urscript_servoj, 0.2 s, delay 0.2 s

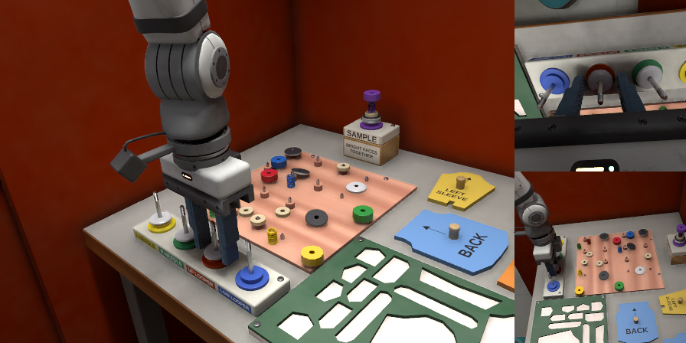R joints 8 34 130 1 16 23, 448 -54 34, 0 0 -100, 53 85 0, 41. Torso joints 526. Base. Camera 7 -243 368, 86 25 -45, 23 -97 -9
servoj([0.1411, 0.5853, 2.2755, 0.0140, 0.2791, 0.3985])
rq_move(159)
set_torso([0.526])
set_base([0.000, 0.000, 0.0000])

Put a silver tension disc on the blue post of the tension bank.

servoj([0.1410, 0.5479, 2.2785, 0.0128, 0.3134, 0.3999])
set_base([0.000, 0.000, 0.0005])
